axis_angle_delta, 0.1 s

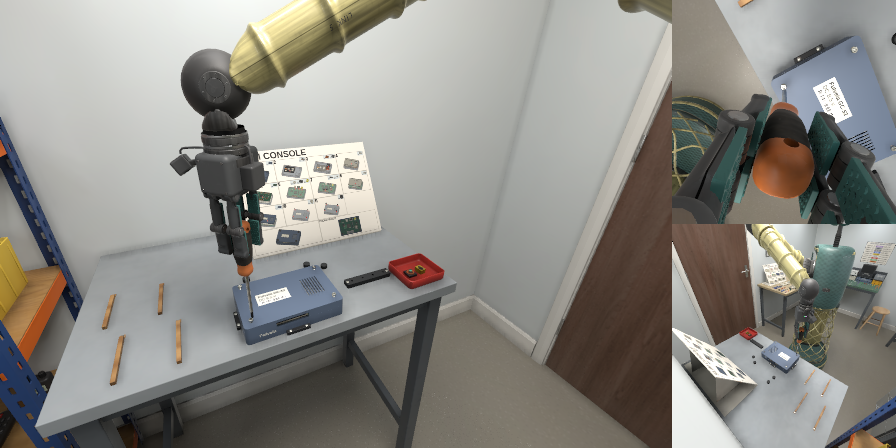R 733 -136 223, 0 0 -100, 35 -94 0, 31. Base. Camera 329 110 472, 57 -70 -44, -77 -63 1

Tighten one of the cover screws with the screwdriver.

position: 0.0 -0.1 0.0; rotation: 0.01 0.02 1.00 27.3; gripper: 2.2
base: 0.0 0.0 0.0
